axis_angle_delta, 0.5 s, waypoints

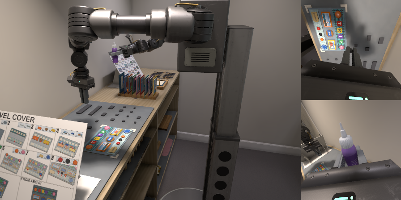R 556 -279 1215, 81 57 -14, 57 -82 0, 32. L 570 122 1060, 0 0 -100, 94 -35 0, 8. Base. Camera 104 1049 1467, 14 -91 -38, -99 -15 0

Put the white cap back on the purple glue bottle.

right position: 0.0 0.7 -0.6; rotation: 0.01 -0.04 1.00 0.2; gripper: 0.0
left position: -2.7 -11.0 4.0; rotation: 0.00 0.02 -1.00 14.6; gripper: 0.0
base: 0.0 0.0 0.0
